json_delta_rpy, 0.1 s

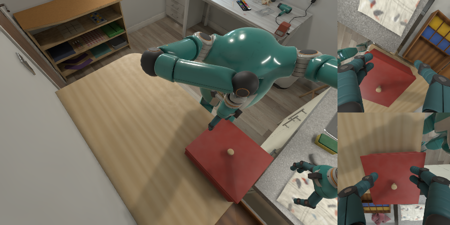R 368 -94 227, 1 -2 -100, -81 58 -2, 70, tips 0 -44 145, 12 43 146, -12 43 147. L 535 198 213, -1 1 -100, 99 -13 -1, 91, tips 0 55 145, 12 -53 147, -12 -53 147. Base. Camera 692 -230 799, -48 -11 -87, -24 97 1

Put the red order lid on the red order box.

{"done": true}
